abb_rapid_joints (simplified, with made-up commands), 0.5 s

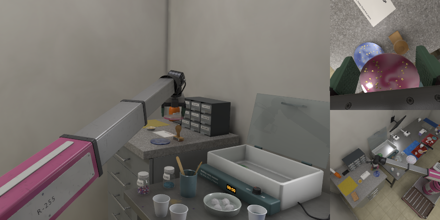R joints 54 104 256 270 10 -87 152, 608 -860 1011, 32 -14 -94, -41 -91 -1, 89. Camera -512 -153 1247, 85 -50 -17, -51 -86 1
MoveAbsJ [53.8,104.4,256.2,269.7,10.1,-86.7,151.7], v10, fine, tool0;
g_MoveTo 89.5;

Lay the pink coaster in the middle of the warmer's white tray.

MoveAbsJ [61.2,104.6,250.9,263.9,13.2,-89.2,140.8], v300, fine, tool0;
g_MoveTo 81.0;
